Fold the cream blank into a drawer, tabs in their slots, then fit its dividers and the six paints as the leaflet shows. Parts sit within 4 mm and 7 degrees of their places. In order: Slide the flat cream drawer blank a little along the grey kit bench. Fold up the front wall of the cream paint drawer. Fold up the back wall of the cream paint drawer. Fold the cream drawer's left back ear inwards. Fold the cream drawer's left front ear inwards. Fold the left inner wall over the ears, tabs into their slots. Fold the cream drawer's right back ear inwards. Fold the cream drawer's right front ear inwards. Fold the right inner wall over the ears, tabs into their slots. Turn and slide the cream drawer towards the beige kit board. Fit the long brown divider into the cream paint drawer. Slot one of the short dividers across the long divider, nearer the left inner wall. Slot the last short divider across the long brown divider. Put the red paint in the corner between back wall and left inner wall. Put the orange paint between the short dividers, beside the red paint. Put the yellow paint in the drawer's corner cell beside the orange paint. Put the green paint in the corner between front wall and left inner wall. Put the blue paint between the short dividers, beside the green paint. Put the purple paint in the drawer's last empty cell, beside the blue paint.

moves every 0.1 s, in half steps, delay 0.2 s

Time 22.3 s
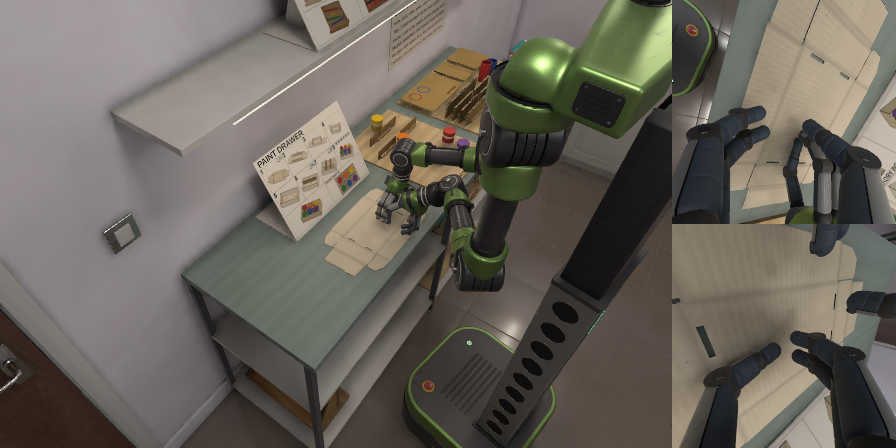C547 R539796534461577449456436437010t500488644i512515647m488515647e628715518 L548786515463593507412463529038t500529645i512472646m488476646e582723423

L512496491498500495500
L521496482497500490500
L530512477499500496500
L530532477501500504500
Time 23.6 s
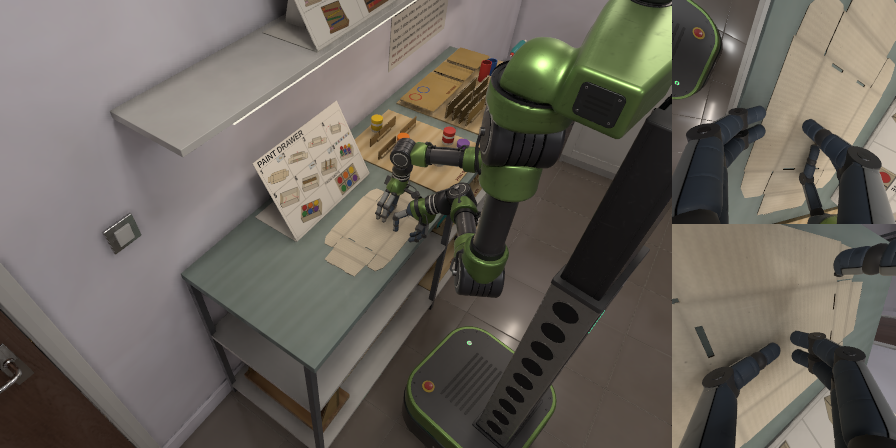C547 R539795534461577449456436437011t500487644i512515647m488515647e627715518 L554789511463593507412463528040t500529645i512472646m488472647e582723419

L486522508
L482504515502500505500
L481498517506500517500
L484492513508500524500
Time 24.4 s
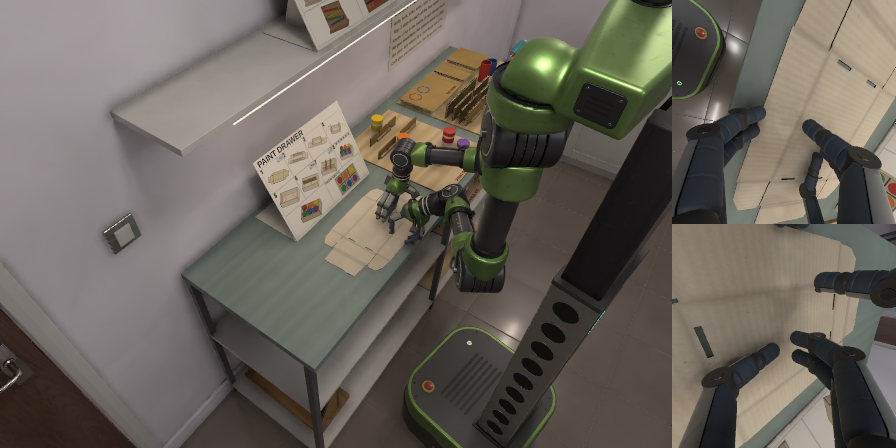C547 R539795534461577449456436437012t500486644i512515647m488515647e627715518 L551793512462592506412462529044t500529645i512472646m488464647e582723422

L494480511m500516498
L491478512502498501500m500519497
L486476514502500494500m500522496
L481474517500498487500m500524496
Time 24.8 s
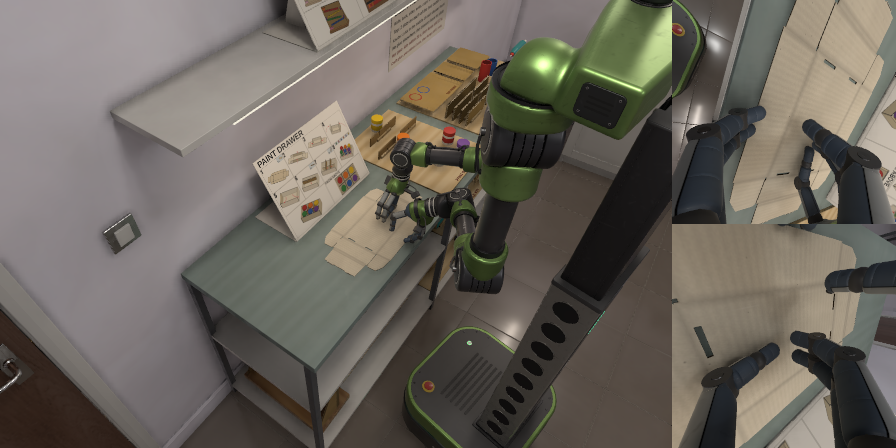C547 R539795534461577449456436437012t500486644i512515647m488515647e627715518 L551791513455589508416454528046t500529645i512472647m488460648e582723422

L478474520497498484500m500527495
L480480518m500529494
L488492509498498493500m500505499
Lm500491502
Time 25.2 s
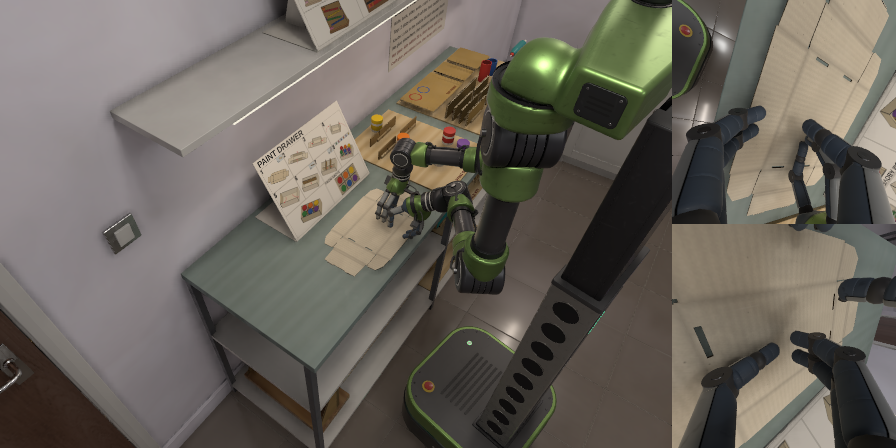C547 R539795534461577449456436437012t500486644i512515647m488515647e627715518 L549787514460591508413460529039t500529645i512472647m488474646e582723422

Lm500488503
Lm500491502
L503498499
L512494491498500495500
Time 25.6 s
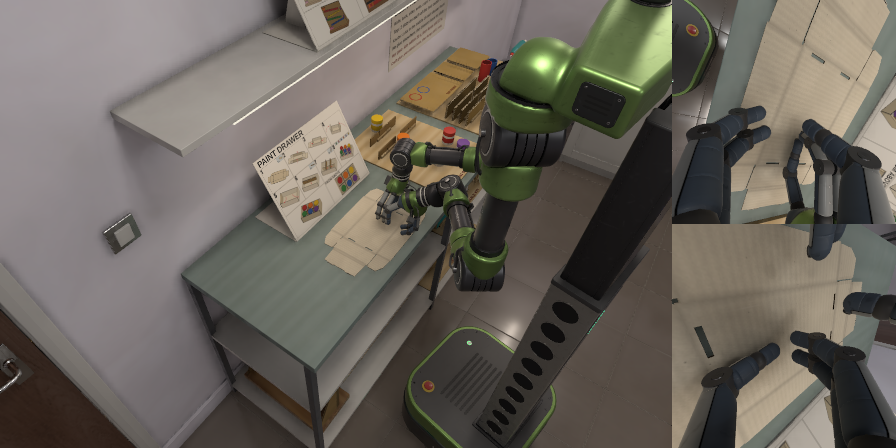C547 R539795534461577449456436437011t500487643i512515647m488515647e627715518 L548786515463593507412463528038t500529645i512472647m488477646e582723423

L524492481496500492500
L532510476499500496500
L532530476502500505500
L523532483
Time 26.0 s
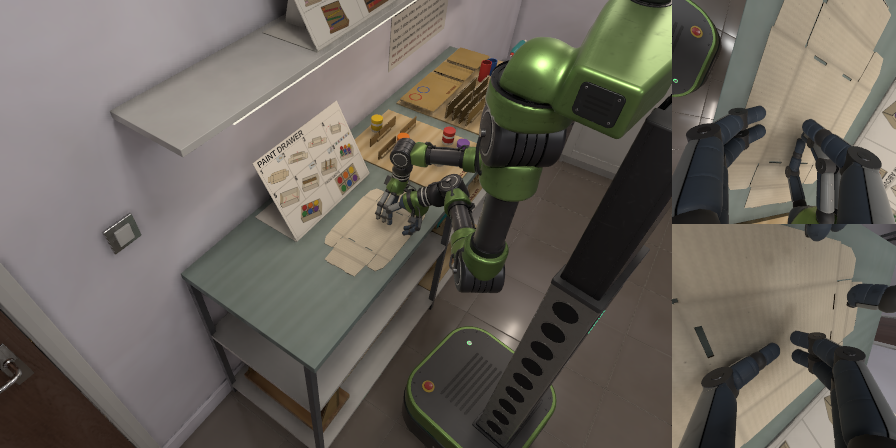C547 R539795534461577449456436437011t500487643i512515647m488515647e627715518 L550785514465594506411465529040t500529645i512472647m488472647e582723420

hold
hold
hold
hold
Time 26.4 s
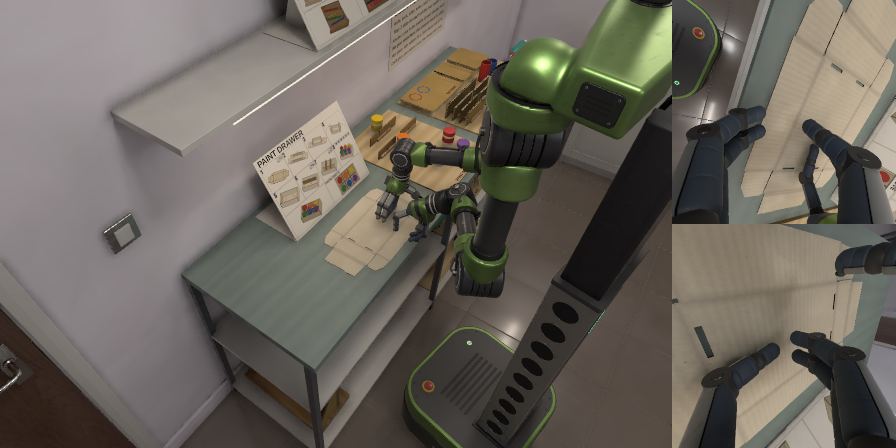C547 R539795534461577449456436437011t500487643i512515647m488515647e627715518 L554789511463592507412462528040t500529645i512472647m488472647e582723419

hold
hold
L499502502
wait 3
L498524499495500485500
L498542499491500473500
L498540499491500473500
hold
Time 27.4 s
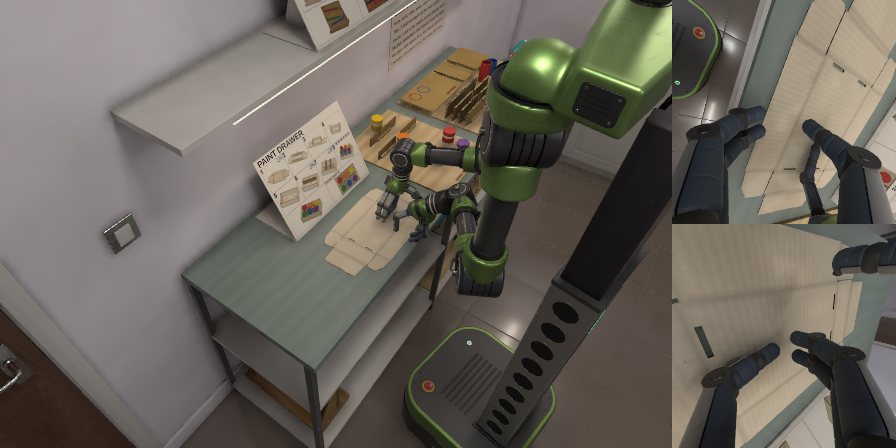C547 R539795534461577449456436437011t500487643i512515647m488515647e627715518 L554790511464593506411464529040t500529645i512472647m488472647e582723420

hold
hold
hold
L500504500
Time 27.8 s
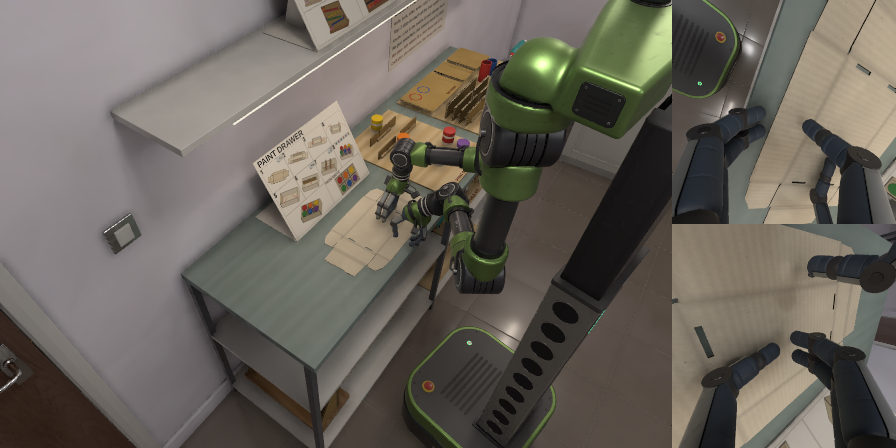C547 R539795534461577449456436437011t500487643i512515647m488515647e627715518 L554795511475597502408476530040t500529645i512472647m488472647e582723421

L499506502
hold
L497506501
hold
Lm500498501
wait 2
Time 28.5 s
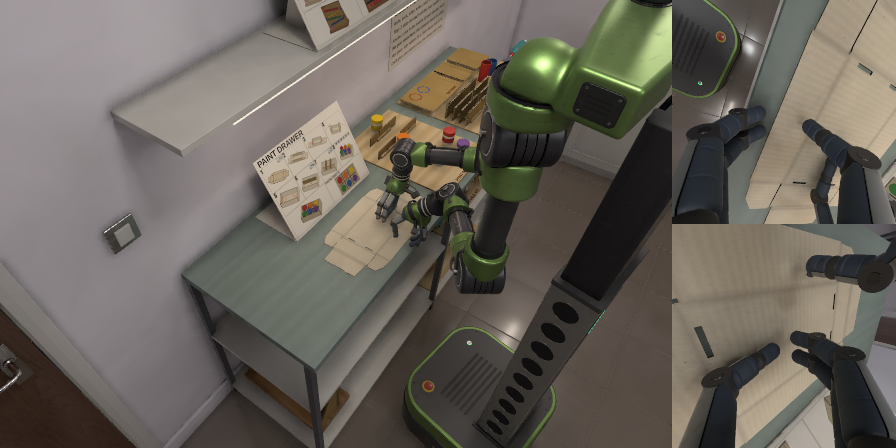C547 R539795534461577449456436437011t500487643i512515647m488515647e627715518 L554796511476597503408476530039t500529645i512472647m488473646e582723421

L492504505m500497501
L486504510501500503500
L482502515503500510500
L483502513505500517500
L488502510505500517500
hold
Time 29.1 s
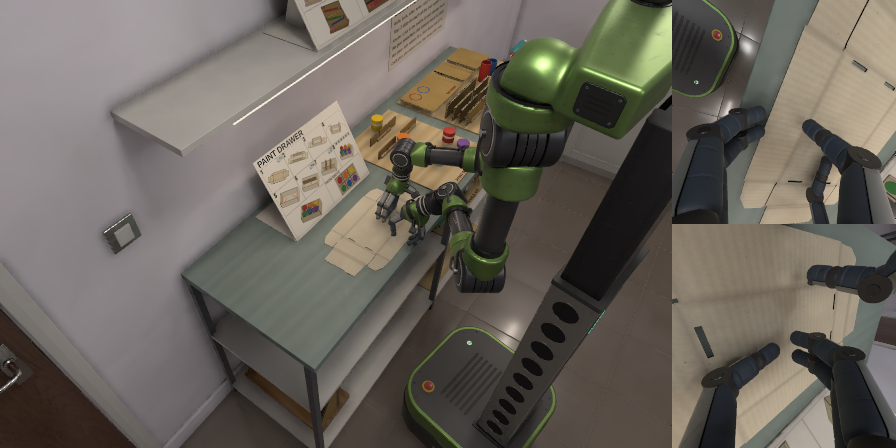C547 R539795534461577449456436437011t500487643i512515647m488515647e627715518 L552795512472596504409472530041t500529645i512472647m488471646e582723422

hold
Lm500503501
hold
R512530491 L494506504501498504500m500505502
L493502506504498512500
L493498506506498519500m500506501
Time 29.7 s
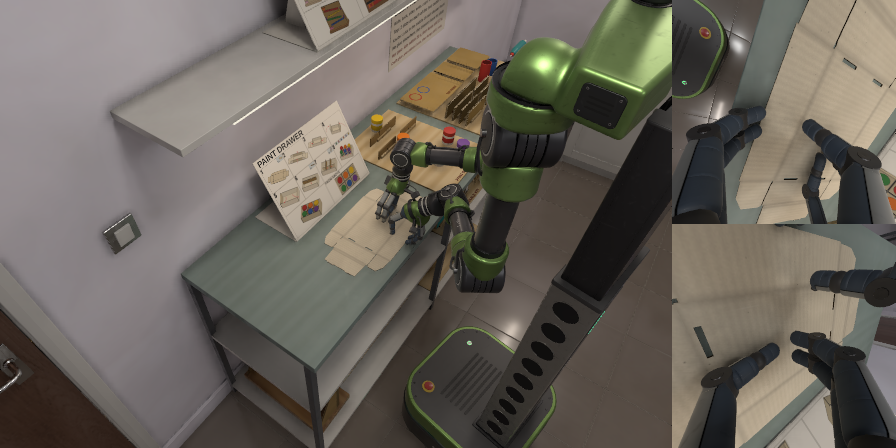C547 R539795534461577449456436437012t500486643i512515647m488515647e627715518 L552795512469595505410468530042t500529645i512472647m488468646e582723422

L495494507507498526500m500508500
L496492505507498526500m500510500
L496494505m500512499
Lm500515498
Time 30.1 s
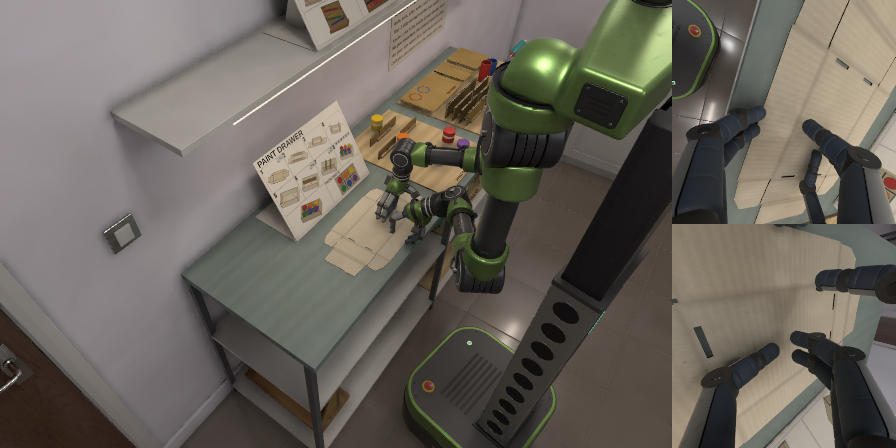C547 R539795534461577449456436437012t500486643i512515647m488515647e627715518 L552793513461592507413461529043t500529645i512472647m488465648e582723422

Lm500517497
Lm500519496
Lm500520496
L493498506m500522495
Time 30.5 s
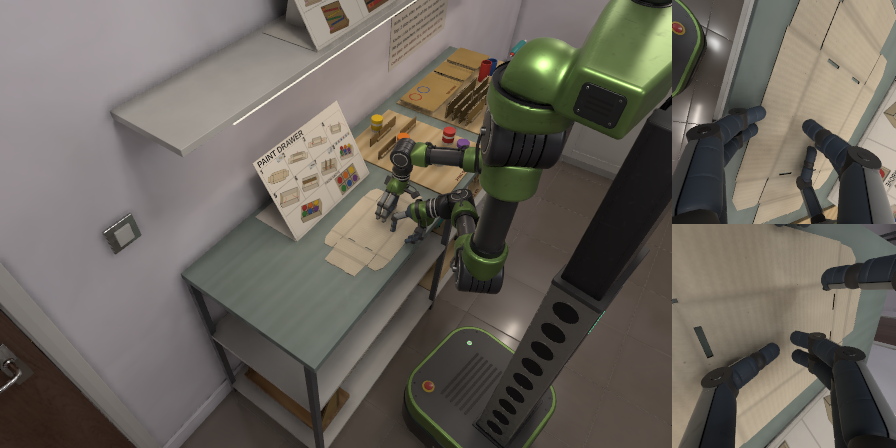C547 R539795534461577449456436437012t500487643i512515647m488515647e627715518 L552793513455589509415454528044t500529645i512472647m488464648e582723422

L493492508m500523494
L490486509m500524494
Lm500526493
L491492507503498503500m500527493
Lm500529492
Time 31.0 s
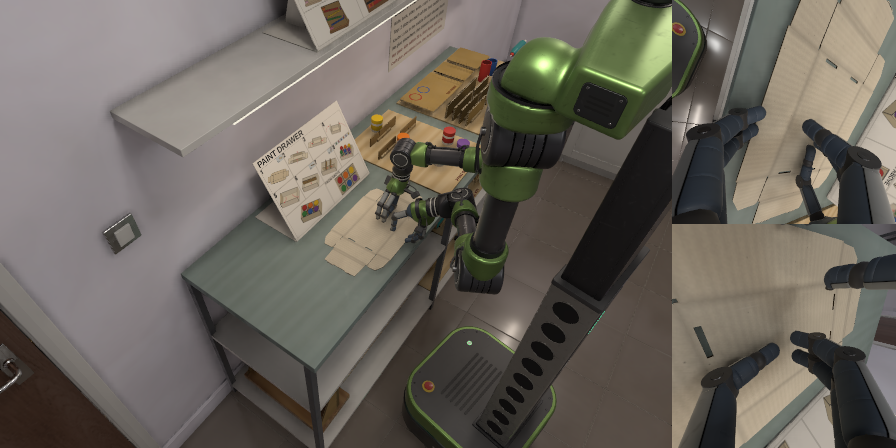C547 R539795534461577449456436437012t500486644i512515647m488515647e627715518 L552791513455589509415455528044t500529645i512472647m488464648e582723422

Lm500530491
Lm500531490
Lm500532490
Lm500532490
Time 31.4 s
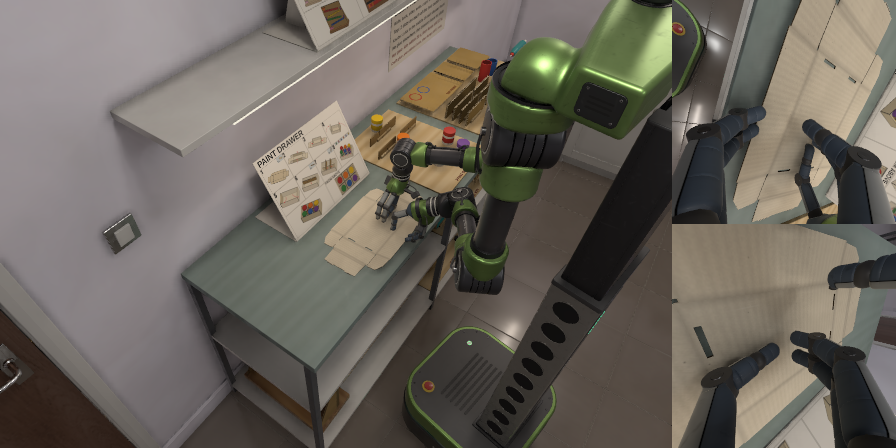C547 R539795534461577449456436437012t500486644i512515647m488515647e627715518 L552791513455589509416454528044t500529645i512472647m488465648e582723422

Lm500532489
Lm500533489
L485492512502498501500m500534489
L482484515501498496500m500534489
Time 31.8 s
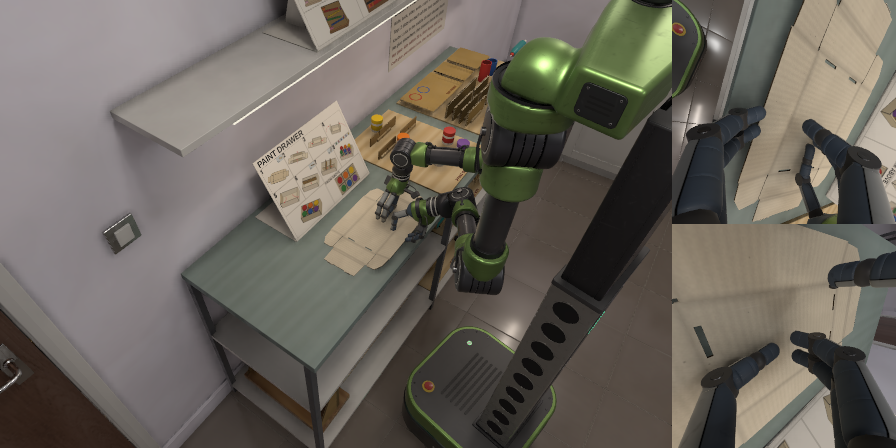C547 R538795534461577449456436437012t500486644i512515647m488515647e627715518 L552791512455589509416454528042t500529645i512472647m488467647e582723421

L476476519499498491500m500535488
L473472520497498486500
L475478521498498489500m500536488
Lm500536488
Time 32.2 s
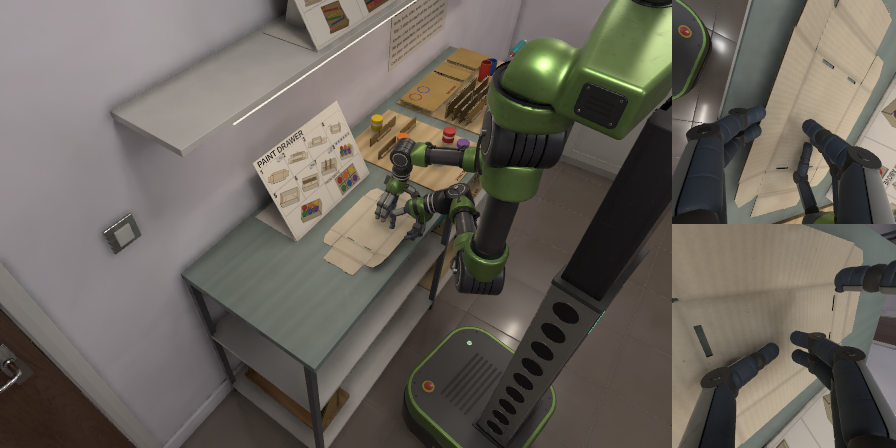C547 R538795534460577449456436437012t500486644i512515647m488515647e627715518 L550788513460592507413460530042t500529645i512472647m488468646e582723421

L485500512502496501500
L490506505m500503500
Lm500479509
Lm500473510
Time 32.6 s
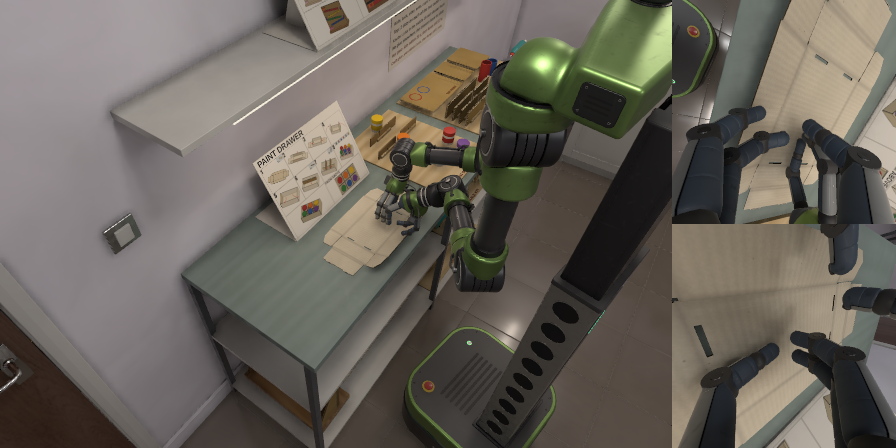C547 R538795534461577449456436437012t500486643i512515647m488515647e627715518 L548786515463593506412463529025t500529645i512472647m488501636e582723423

Lm500478507
hold
L502500501
hold
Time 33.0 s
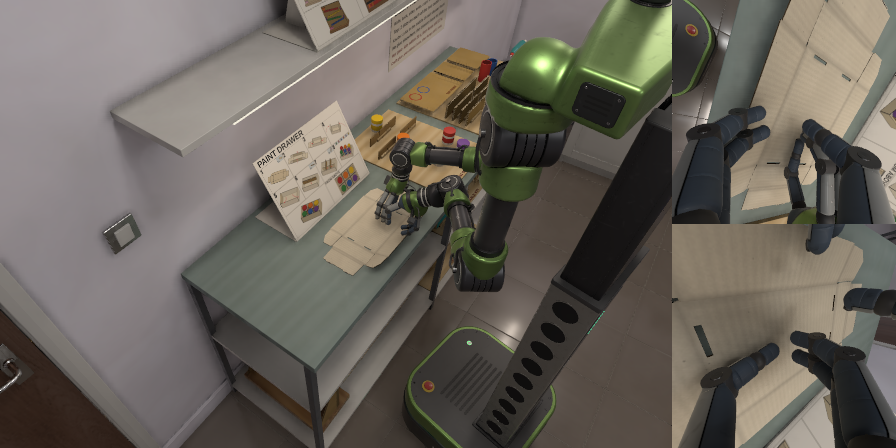C547 R538795534461577449456436437012t500486643i512515647m488515647e627715518 L548786515463592507412462528038t500529645i512472647m488476646e582723423

hold
L500500500m500499500
Rt500465506
hold
R514530492 L503498497499502497500
R508530495 L510494489498502493500
R506530496 L520498482497504490500
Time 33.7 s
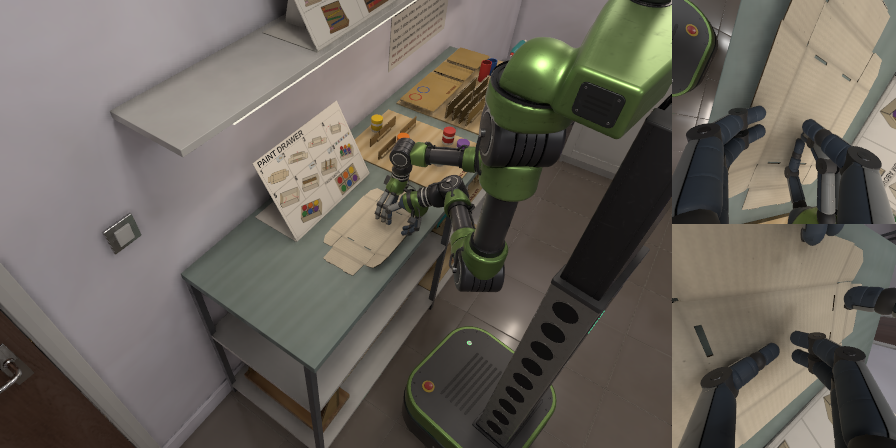C547 R538795534461577449456436437012t500486643i512515647m488515647e627715518 L548786515463592507412462528040t500529645i512472647m488472647e582723423

L526518475501502498500
L527540478502502505500
L520552486502500507500
Rt500463506 L506546496
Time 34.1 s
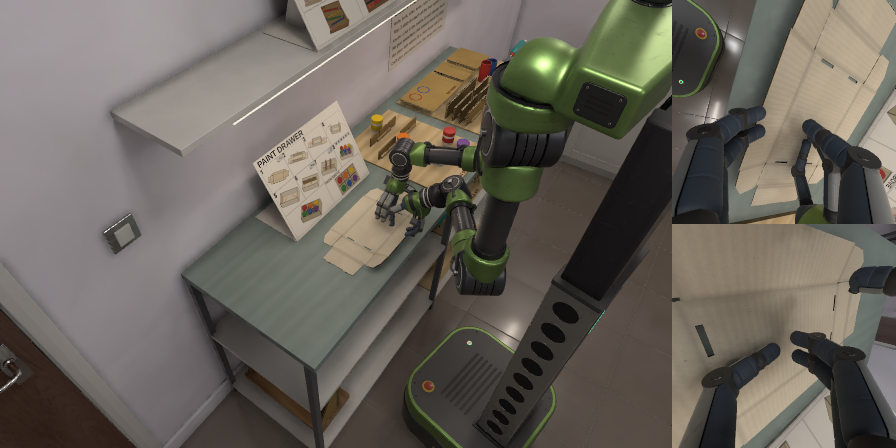C547 R538795534461577449456436437011t500487643i512515647m488515647e626715519 L552787512465594507411465530040t500529645i512472647m488472647e582723419

R506528496 L488530509
L476514519
L467504526
L470496525508502496500
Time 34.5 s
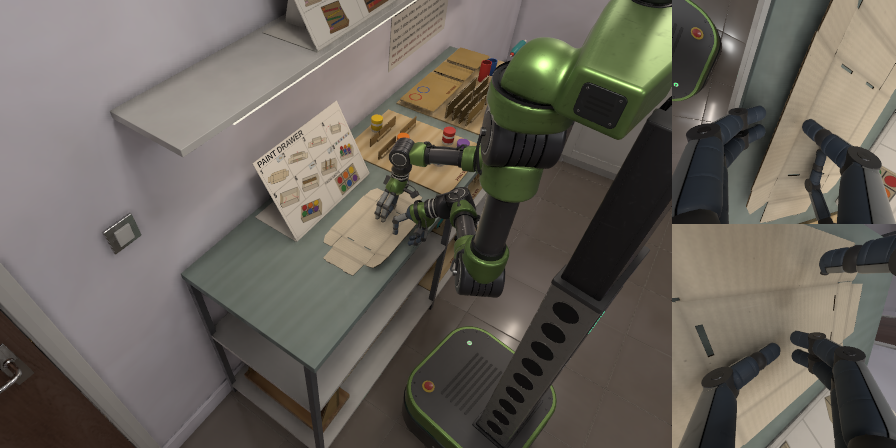C547 R538795534461577449455436437011t500487643i512515647m488515647e626715519 L553793511463593507412462530040t500529645i512472647m488472647e582723420

L476484525526508486500
L481470523539512480500
L474462518532516482500
L462462516517518489500m500504499
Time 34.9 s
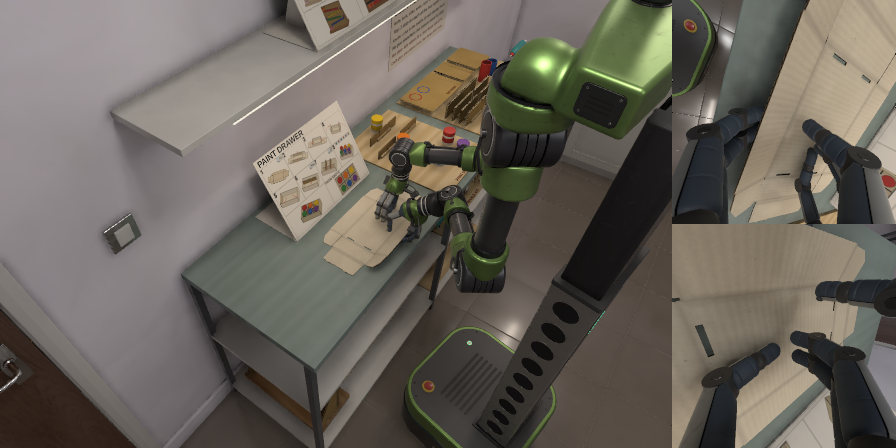C547 R538796534462577449455436438011t500487643i512515647m488515647e626715519 L548793515467593515411464529041t500529645i512472647m488470647e583723418

L448468519504520495500
L439478520499520496500m500509498
L437492520498520495500m500512498
L443504517499516497500i500504499m500513497
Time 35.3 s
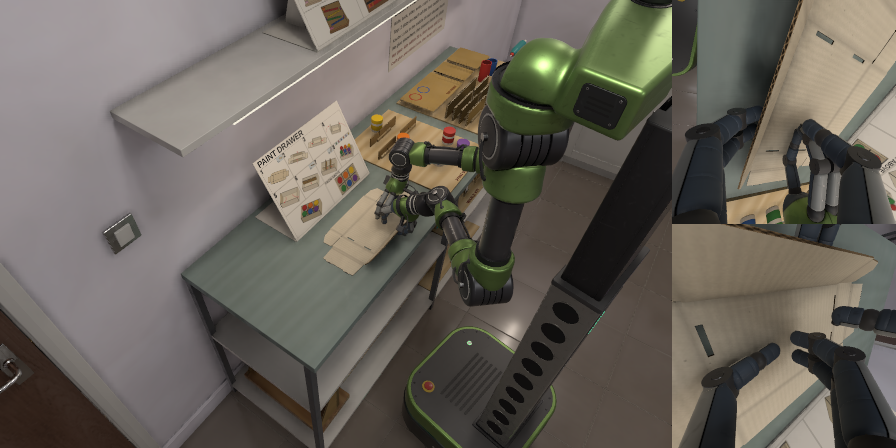C547 R538795534461577449455436437011t500487643i512515647m488515647e626715519 L543787518476593528412467535045t500529645i512469647m488464648e585722414

L451514516m500513497
L464516517500504500500i500505499m500513497
L478514513m500512498
L488500509498500499500i500505499
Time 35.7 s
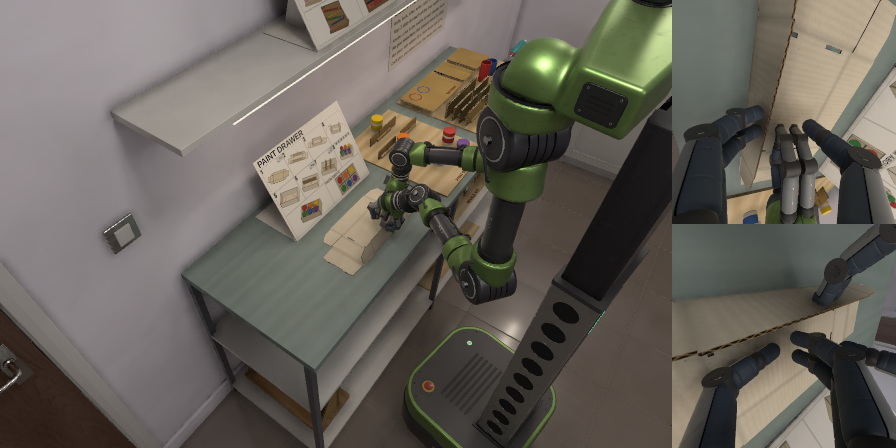C547 R538795534461577449456436437011t500487643i512515647m488515647e626715519 L535786521480593530415469542043t500529645i512470647m488469646e585723417

L489476507495500496500i500505500
L481460510490502486500
L460466522479510469500i500499500m500504499
L443482534469520452500m500496501
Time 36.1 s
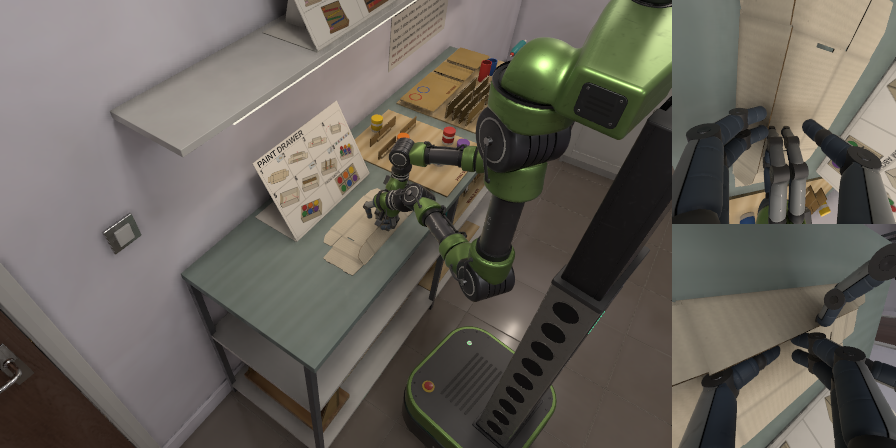C547 R538795534461577449455436437011t500487643i512515647m488515647e626715519 L532786522481594529415470543037t500529645i512474646m488476645e585723419

L428498550462526441500i500499500m500493502
L425510564463526439500i500499500m500493502
L428528580470520448500
L435544589477510464500i500499500
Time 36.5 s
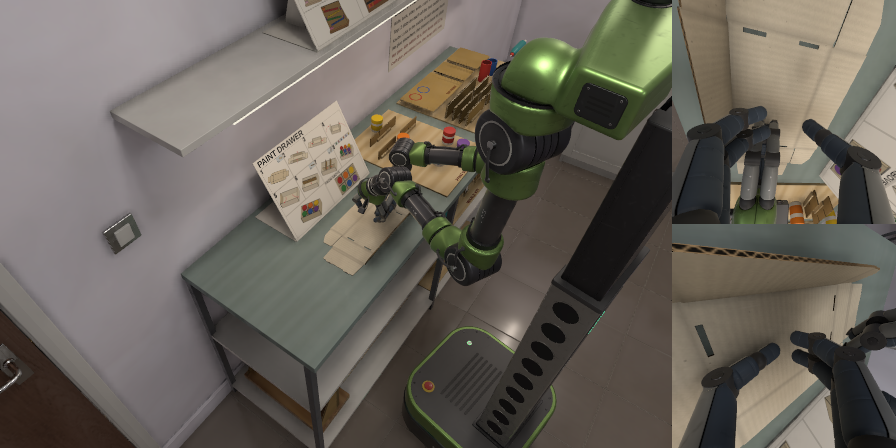C547 R538795534461577449455436437011t500487643i512515647m488515647e626715519 L523782528511599512416502554038t500529645i512473646m488475646e573721441

L451546582483504477500
Rt500463506 L463540565488500485500m500499500
L480524537
hold
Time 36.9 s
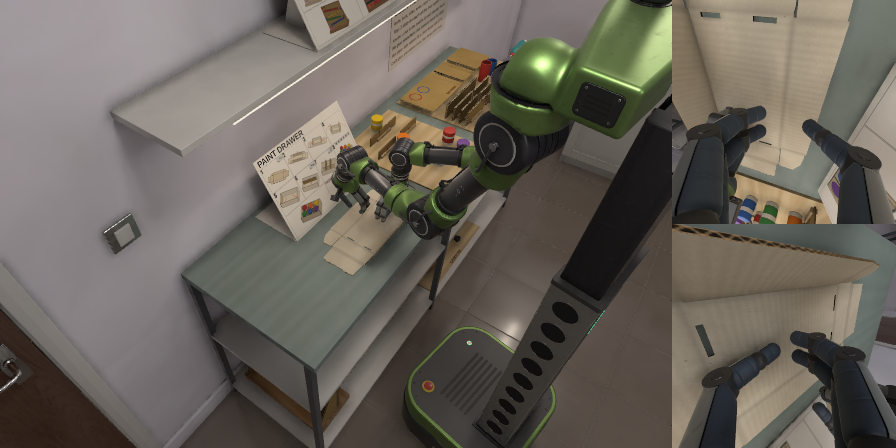C547 R538796534462577449455436438010t500488643i512515647m488515647e626715519 L513788542533594497423528558040t500529645i512472646m488473647e555709466

L499506504
hold
hold
R501528498 L500518500494500493500
